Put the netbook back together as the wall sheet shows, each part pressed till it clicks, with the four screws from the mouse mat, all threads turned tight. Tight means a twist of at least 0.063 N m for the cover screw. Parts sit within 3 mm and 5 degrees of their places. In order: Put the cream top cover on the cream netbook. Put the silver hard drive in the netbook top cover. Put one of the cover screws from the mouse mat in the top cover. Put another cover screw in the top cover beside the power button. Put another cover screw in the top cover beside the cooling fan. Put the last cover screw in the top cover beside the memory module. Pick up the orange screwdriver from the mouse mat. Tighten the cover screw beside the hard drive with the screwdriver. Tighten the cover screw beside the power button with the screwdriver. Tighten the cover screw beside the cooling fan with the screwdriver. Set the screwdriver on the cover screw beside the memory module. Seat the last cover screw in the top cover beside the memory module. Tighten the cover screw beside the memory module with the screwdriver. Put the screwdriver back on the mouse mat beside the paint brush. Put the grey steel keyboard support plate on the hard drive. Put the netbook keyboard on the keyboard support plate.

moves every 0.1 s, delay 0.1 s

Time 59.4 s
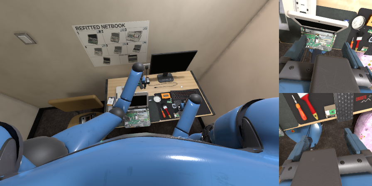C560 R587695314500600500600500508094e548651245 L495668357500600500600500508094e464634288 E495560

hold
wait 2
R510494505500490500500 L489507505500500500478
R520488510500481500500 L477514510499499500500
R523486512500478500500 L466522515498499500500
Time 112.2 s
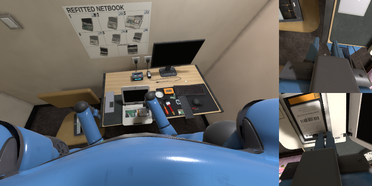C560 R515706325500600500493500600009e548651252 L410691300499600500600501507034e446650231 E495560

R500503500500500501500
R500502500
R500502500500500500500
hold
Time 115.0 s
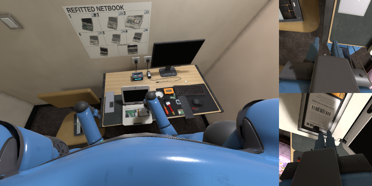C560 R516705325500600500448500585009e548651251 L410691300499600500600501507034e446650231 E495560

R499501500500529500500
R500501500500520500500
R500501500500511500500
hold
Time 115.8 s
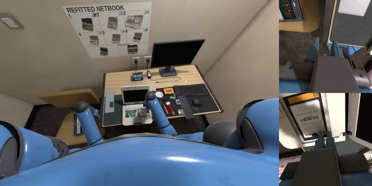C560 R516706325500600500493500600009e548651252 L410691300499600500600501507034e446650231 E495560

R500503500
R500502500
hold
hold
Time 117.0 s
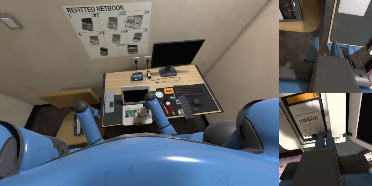C560 R516707325500600500492500600009e548651252 L410691300499600500600501507034e446650231 E495560

hold
hold
hold
R499501500
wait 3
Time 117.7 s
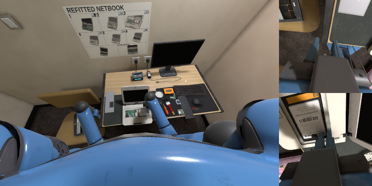C560 R516707325500600500493500600009e548651252 L410691300499600500600501507034e446650231 E495560

hold
hold
R500494500
R500489500
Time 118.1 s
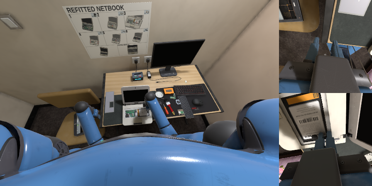C560 R516707325500600500492500600009e548651252 L410691300499600500600501507034e446650231 E495560

R500492500
hold
hold
R500492500
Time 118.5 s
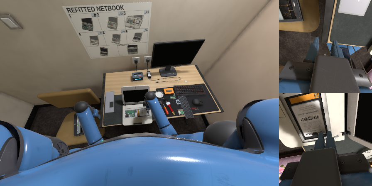C560 R516705325500600500492500600009e548651252 L410691300499600500600501507034e446650231 E495560

R503486501500499501500
R516488508498498504500
R531494515495496507500
R541498520494494509500
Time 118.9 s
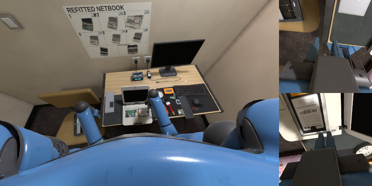C560 R521700327496600498490502599009e548651253 L410691300499600500600501507034e447650231 E495560

R547502522495492511500
R549503523496491512500
R549503522497490512500
R549502522498489513500
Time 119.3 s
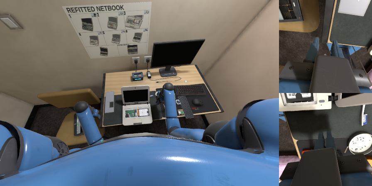C560 R541701337479597489477506597009e549650262 L410691300499600500600501507034e446650231 E495560

R550501521500488513500
R551499521502487514500
R551497520503487514500
R550499519505488514500
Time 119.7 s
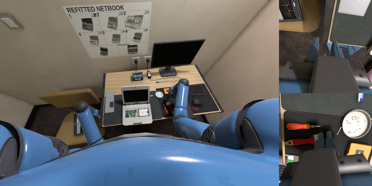C560 R563701346461590484458498591009e559645278 L410691300499600500600501507034e446650231 E495560

R548503517506489513500
R535510512505492509500
R520516506504495505500
R507516502
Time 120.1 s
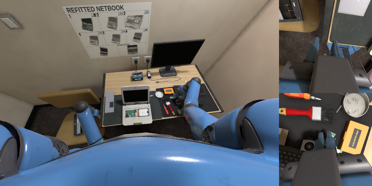C560 R581704352447583483448484584009e574635293 L410691300499600500600501507034e446650231 E495560

R501512500
R499507500
hold
hold
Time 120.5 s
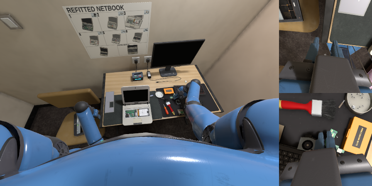C560 R582708353447583484447482583009e577632297 L410691300499600500600501507034e447650231 E495560

hold
R500502500
R500504500500501500500
R500506500500503500500
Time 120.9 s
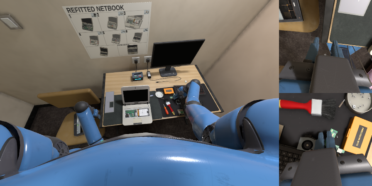C560 R582709353447583484447482583009e577632297 L410691300499600500600501507034e446650231 E495560

R500507499500503500500
R498504498
R496501497
R494500496
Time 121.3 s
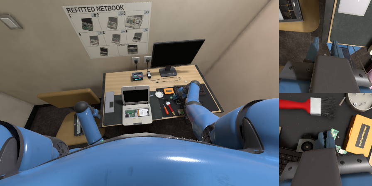C560 R582711352447583486449482584009e577632296 L410691300499600500600501507034e446650231 E495560

R493500495
R493501494
R493500494
R494498496
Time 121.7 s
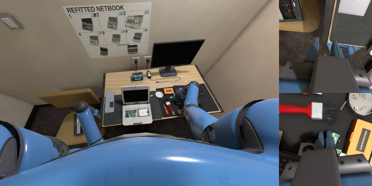C560 R579711350447584486449482584009e574635293 L410691300499600500600501507034e446650231 E495560

R496497497498500499500
R499496497492500495500
R500497496487500492500
R501498497487500492500
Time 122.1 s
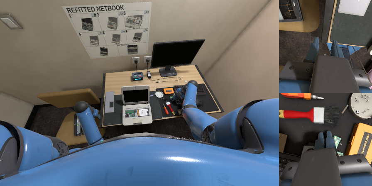C560 R578710349451585479449492586009e572636293 L410691300499600500600501507034e446650231 E495560

R500499497490500495500
R500500499495500497500
R500500499
hold
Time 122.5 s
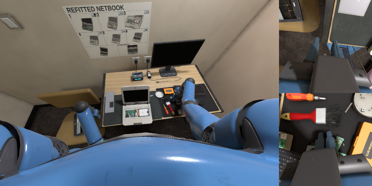C560 R578710348457585469449506586009e572633298 L410691300499600500600501507034e446650231 E495560

hold
R502500503500501500500
R504501505500502501500
R503501504
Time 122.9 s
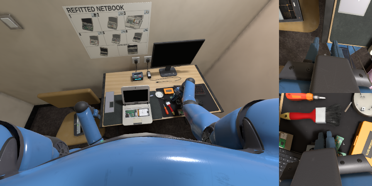C560 R579710349457585469450506586009e572632298 L410691300499600500600501507034e446650231 E495560

hold
hold
R500499500
hold
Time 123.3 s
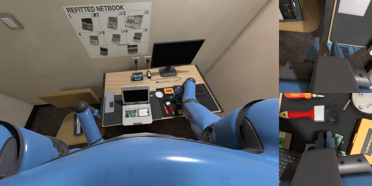C560 R579710349456584469450505587009e574631300 L410691300499600500600501507034e446650231 E495560

R500502501500499499500
R500504501500498499500
R500505501
R500504500
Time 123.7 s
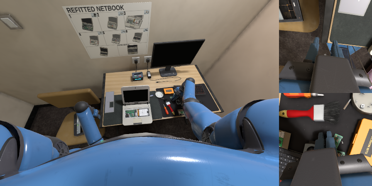C560 R579711349457585469449506586009e574630301 L410691300499600500600501507034e446650231 E495560

hold
hold
R500501499500500500497
hold
hold
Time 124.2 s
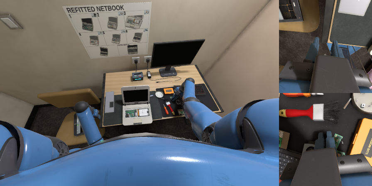C560 R579712350457585469449506586009e574629302 L410691300499600500600501507034e446650231 E495560

hold
hold
hold
hold
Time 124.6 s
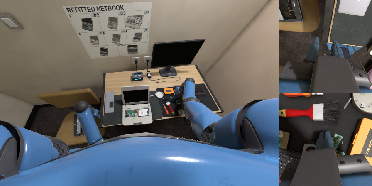C560 R579712350457585469449505586004e574629302 L410691300499600500600501507034e446650231 E495560

hold
R500494499
R499486499500500499500
R491480498501502497500
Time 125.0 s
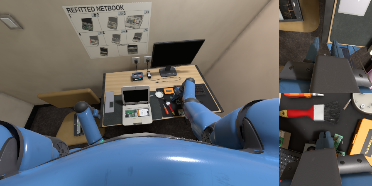C560 R579710349457585469449506586004e574630301 L410691300499600500600501507034e446650231 E495560

R482478494501505495500
R472485487502508492500
R463492482503510489500
R459498476503512487500
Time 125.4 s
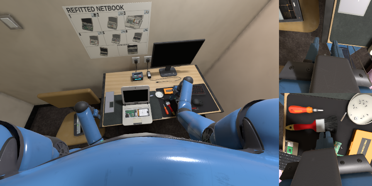C560 R570703346464590475457508590004e565640288 L410691300499600500600501507034e446650231 E495560

R458501471502513487500
R457500469502513487500
R457498468502511488500
R458498467503510490500
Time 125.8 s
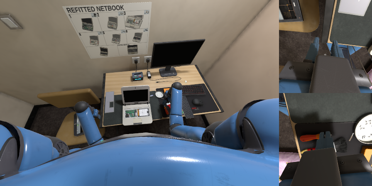C560 R551702333480597484477511597004e553649266 L410691300499600500600501507034e446650231 E495560

R459499467505509490500
R459498467506507491500
R460498467507505492500
R466501471506503494500
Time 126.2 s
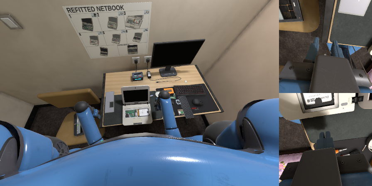C560 R533701319494600494490505599004e550651246 L410691300499600500600501507034e446650231 E495560

R474505478504501496500
R484508488502500498500
R494510496
R499507499
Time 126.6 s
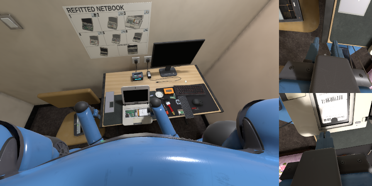C560 R523704311500600500492500600004e554650238 L410691300499600500600501507034e446650231 E495560

hold
R500500500500500500500
hold
hold
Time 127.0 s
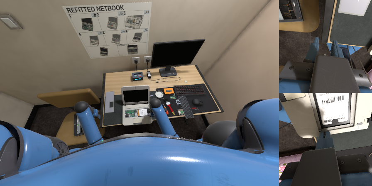C560 R523705311500600500492500600004e554650237 L410691300499600500600501507034e446650231 E495560

R499502500
R499504499
R499505499
R498506499
